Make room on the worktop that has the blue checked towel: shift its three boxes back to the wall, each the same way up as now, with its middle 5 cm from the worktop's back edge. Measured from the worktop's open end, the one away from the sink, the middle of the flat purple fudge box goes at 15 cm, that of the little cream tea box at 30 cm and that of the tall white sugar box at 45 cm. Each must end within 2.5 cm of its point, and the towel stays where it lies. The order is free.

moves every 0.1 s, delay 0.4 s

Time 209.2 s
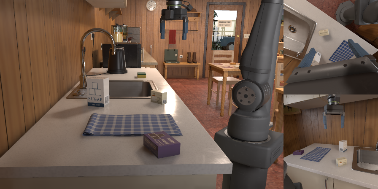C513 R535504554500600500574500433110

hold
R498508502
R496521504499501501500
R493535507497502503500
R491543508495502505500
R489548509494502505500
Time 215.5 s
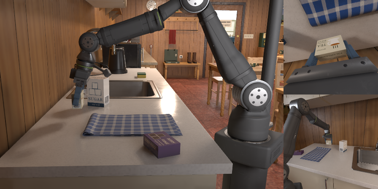C513 R435563491475597498508500400077

R481521485
R490519493
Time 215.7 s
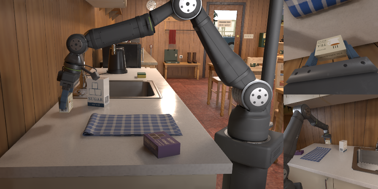C513 R426565483475597499506500400077

R495515497500500500524
R498508500
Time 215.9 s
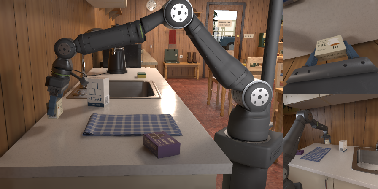C513 R418569477475597499505500400077

hold
R500500500
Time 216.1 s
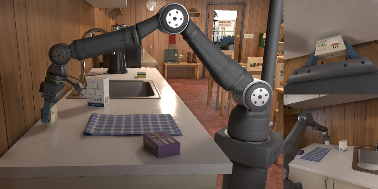C513 R415573475474597499505500400077

hold
hold
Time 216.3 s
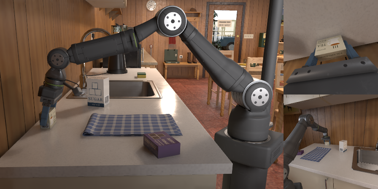C513 R414576474474597499505500400078

hold
R507487501
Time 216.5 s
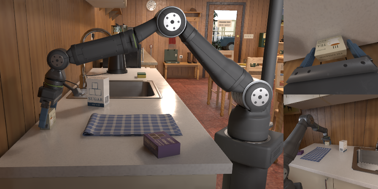C513 R414577474474597499505500400101

R514473502
R521461504
R523456506
R524452511500502500500
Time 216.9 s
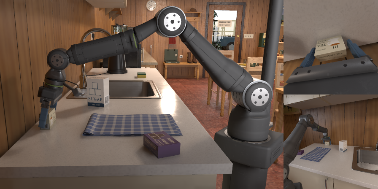C513 R414576474474597499505500400101

R522454517500504500492
R519461524500505500500
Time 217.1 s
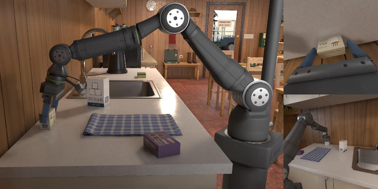C513 R417571475474597499505500400101

R515470530500506499500
R517478540500507499500
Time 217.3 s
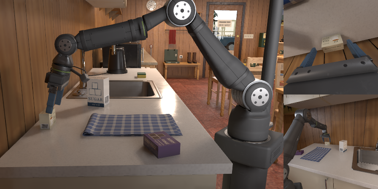C513 R422561476474597499505500400101

R518486546500507500500
R519490550500507500500
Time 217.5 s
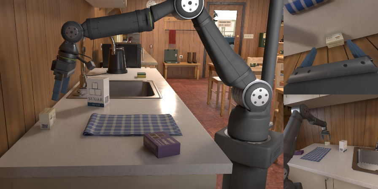C513 R427551479474596500502500400101

R519494551500507500500
R519497551500508500500
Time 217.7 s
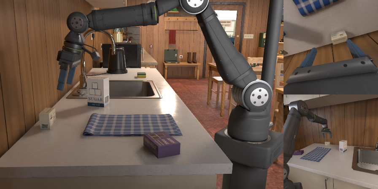C513 R430544486474597500498500400096

R520498551501508499500
R519500550501507499500
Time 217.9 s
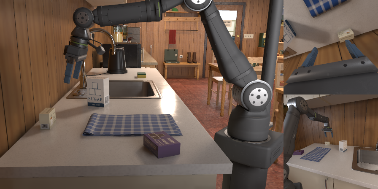C513 R434541496474596502493500400093

R519500551500507500500
R519501550500507500500
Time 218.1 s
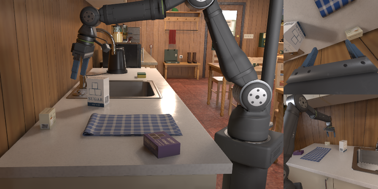C513 R438540507474596503487499401093

R519500547500506500500
R514501536500504500500
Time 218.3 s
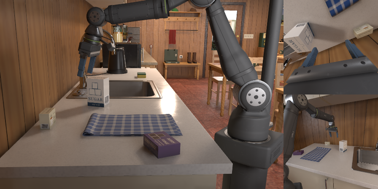C513 R443539518475597505481500402093

R509500524
R505500512
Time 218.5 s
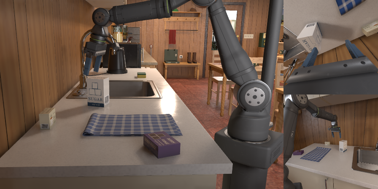C513 R447539529475597506476500403093

R502500504
hold
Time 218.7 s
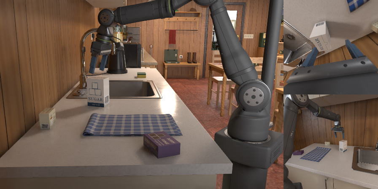C513 R451539540475597507472499404093

hold
hold
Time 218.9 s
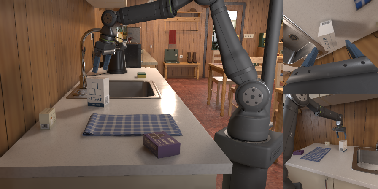C513 R453539545475597507470499404093

hold
R497511501
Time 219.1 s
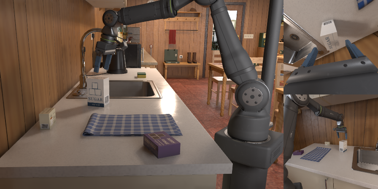C513 R453539546475597507470499404093

R494522502
R492532502
R491536502
R491535502
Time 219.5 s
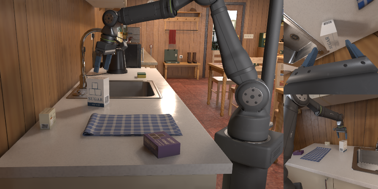C513 R453539546475597507470500404093

R493527502501500500478
R495522502
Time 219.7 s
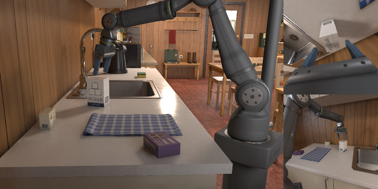C513 R452544547475597507470500404093

R496517501500500500500
R498509501
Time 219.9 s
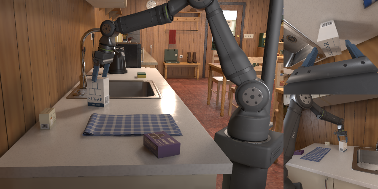C513 R450552547475597507470500404093

hold
R500500500
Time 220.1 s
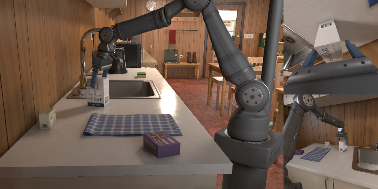C513 R449558548475597508470500404093

R500500500500500500484
hold
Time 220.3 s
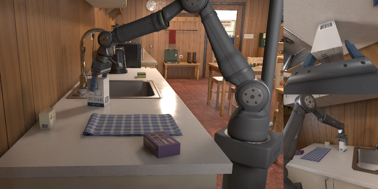C513 R448562548475597508470500404079

R500500500
hold
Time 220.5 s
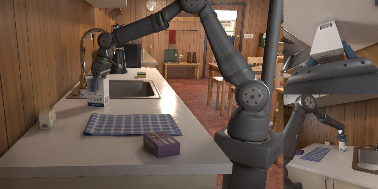C513 R447563548475597508470500404071

R500498500500500500494
R499490499
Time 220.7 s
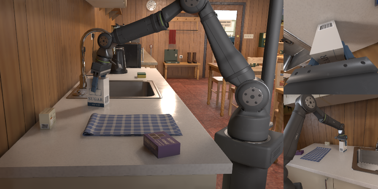C513 R447563548475597508470500404060

R499480499
R497474497
R495473495
R493476492
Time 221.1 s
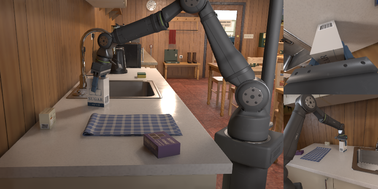C513 R447563548475597508470500404060

R492481492
R494490495
